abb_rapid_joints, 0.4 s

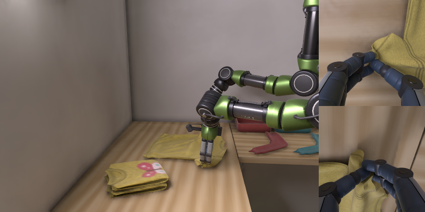R joints 26 -6 102 30 -69 127, 461 -351 68, 2 -3 -100, -93 -38 0, 0, tips 0 -10 142, 12 -6 142, -12 2 147. L joints -23 -4 94 36 -71 105, 433 13 33, 10 0 -99, 0 -100 0, 0, tips 0 6 145, 12 -3 147, -12 -3 146. Torso joints 706. Base. Camera 283 991 467, 31 -92 -23, -95 -31 -3
T_ROB_R: MoveAbsJ [25.7,-5.7,102.3,29.6,-68.7,127.3], vmax, fine, tool0;
T_ROB_R: g_MoveTo 0.0;
T_ROB_R: Set_thumb [0.0,-10.2,142.4];
T_ROB_R: Set_index [11.5,-6.5,141.7];
T_ROB_R: Set_middle [-11.5,2.4,146.8];
T_ROB_L: MoveAbsJ [-22.6,-3.7,94.1,36.2,-71.5,104.7], vmax, fine, tool0;
T_ROB_L: g_MoveTo 0.0;
T_ROB_L: Set_thumb [0.0,6.4,144.6];
T_ROB_L: Set_index [11.5,-2.6,147.1];
T_ROB_L: Set_middle [-11.5,-3.0,145.7];
Set_torso [705.5];
Set_base [0.0,0.0,0.0];

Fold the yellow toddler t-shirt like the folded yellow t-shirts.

T_ROB_R: MoveAbsJ [30.0,-2.6,95.6,32.0,-68.0,123.8], vmax, fine, tool0;
T_ROB_R: Set_thumb [0.0,12.5,129.2];
T_ROB_R: Set_index [11.5,-17.6,134.2];
T_ROB_R: Set_middle [-11.5,-21.7,132.6];
T_ROB_L: MoveAbsJ [-23.1,-3.5,93.6,36.1,-71.0,104.8], vmax, fine, tool0;
T_ROB_L: Set_thumb [0.0,-21.8,126.4];
T_ROB_L: Set_index [11.5,22.0,132.1];
T_ROB_L: Set_middle [-11.5,18.6,133.0];
Set_base [0.2,0.1,0.0];
